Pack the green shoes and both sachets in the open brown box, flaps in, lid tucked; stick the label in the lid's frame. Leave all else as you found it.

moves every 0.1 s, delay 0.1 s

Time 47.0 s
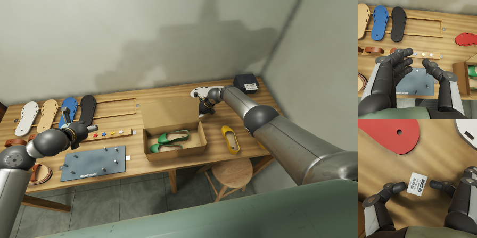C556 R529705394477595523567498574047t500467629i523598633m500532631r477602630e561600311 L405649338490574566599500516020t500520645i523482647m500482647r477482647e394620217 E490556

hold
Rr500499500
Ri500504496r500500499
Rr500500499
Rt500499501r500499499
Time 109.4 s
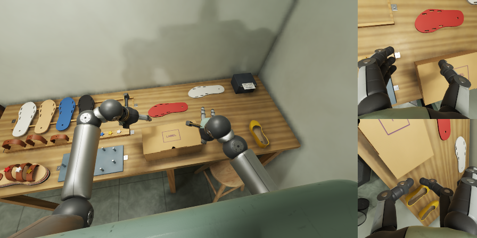C556 R534665345495588547518454587017t500481644i523600631m500516646r477597634e575633238 L446667360511588546599490495102t500560645i523440647m500440647r477440647e422628249 E490556

R543497525507497495500r500503498 L454522502509495509500t500514500i500490500m500488500r500488500e452491477
R544497526507497496500 L461522502508496508500t500510500i500493500e462490483
R545498526507497496500r500504497 L470517501506497506500i500496500e474492490
R545498525507497496500r500504496e504500511 L480512501504498505500t500504500r500499500e484495495
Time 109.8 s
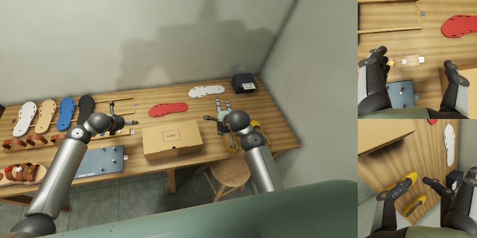C556 R553664356498584555510446583022t500479645i523602630m500519647r477599632e573633239 L428676361499583556600501501126t500572645i523427647m500426646r477427646e406624242 E490556

R546497525507497496500e509498513 L491505500i500499500
R546498525506497496500r500503497e512497515 L498501499501499501500
R545499525506497496500 L500499499
R545500525506497497500
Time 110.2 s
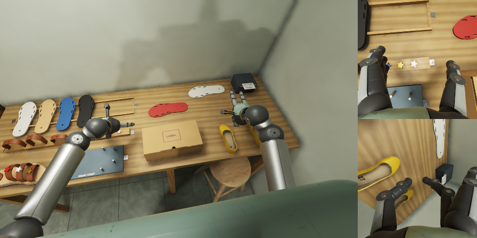C556 R573664367500578562502438578022t500479645i523602630m500519647r477599632e577632245 L424679361495581559600504503126t500576645i523426647m500426647r477426646e404624241 E490556

R545502524506497498500
R545504524505498499500r500504496
R544506524505498500500
R544508524504497500500
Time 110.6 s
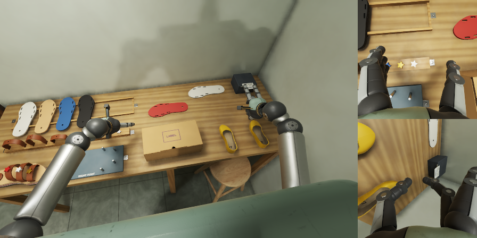C556 R592666379499573568498432573022t500479645i523602630m500519647r477600631e585629254 L424679361495581559600504503126t500576645i523426647m500426647r477426646e404624241 E490556

R544509524504497500500
R544509523504498501500
R541508521503498501500
R536507519503498501500
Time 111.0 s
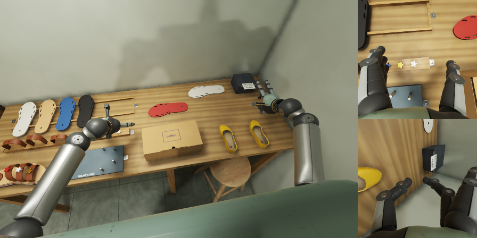C556 R611671390496569572495428569022t500479645i523602630m500519647r477600631e594623265 L424679361495581559600504503126t500576645i523426647m500426647r477426646e404624241 E490556

R527505514
R518503509502499500500
R508500504
hold
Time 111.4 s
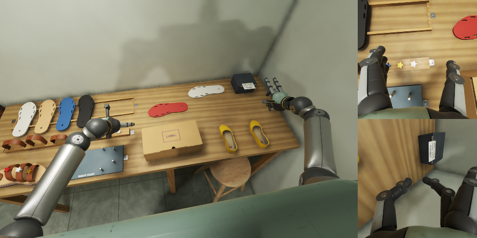C556 R621673396493567574494425566022t500479645i523602630m500519647r477600631e598618272 L423679361495581559600504503126t500576645i523426647m500426647r477426646e403624240 E490556

R499499498
hold
hold
hold
hold
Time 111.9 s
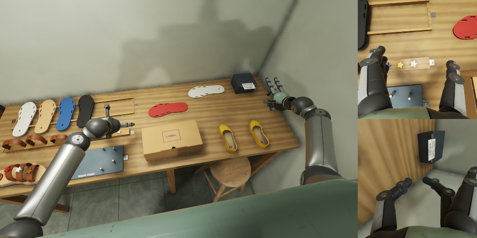C556 R621673396493567574494425566022t500479645i523602630m500519647r477600631e598618272 L423679361495581559600504503126t500576645i523426647m500426647r477426646e404624240 E490556

R498498499
hold
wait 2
B504499501
B514496505
